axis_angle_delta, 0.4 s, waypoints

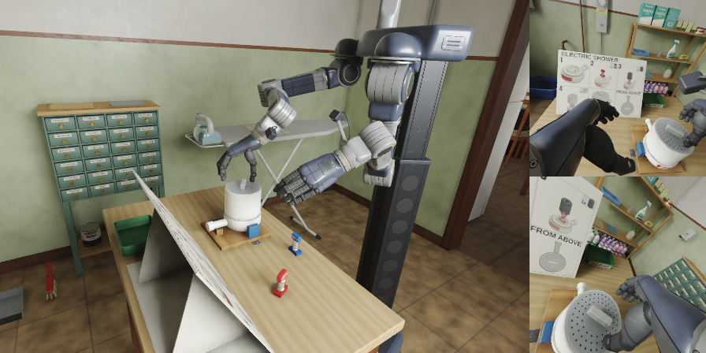R 478 156 170, 5 0 -100, 100 -4 5, 72, tips 12 2 124, 21 89 125, 4 89 125, -12 90 122, -28 91 108. L 335 312 216, 48 -50 -72, -72 -70 0, 80, tips 15 1 125, 21 -94 125, 4 -94 125, -12 -95 122, -28 -96 106. Base. Camera 450 1039 536, -6 -92 -38, -100 4 5

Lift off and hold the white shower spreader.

right position: -1.8 2.0 -0.3; rotation: -0.96 0.29 -0.03 0.1; gripper: 7.0; thumb: 0.3 0.2 0.1; index: 0.0 0.0 0.0; middle: 0.0 0.0 0.0; ring: 0.0 0.0 0.0; little: 0.0 0.0 0.0
left position: -0.1 0.1 0.0; rotation: 0.20 0.31 -0.93 0.3; gripper: 8.0; thumb: 0.0 0.0 0.0; index: 0.0 0.0 0.0; middle: 0.0 0.0 0.0; ring: 0.0 0.0 0.0; little: 0.0 0.0 0.0
base: 0.0 0.0 0.0
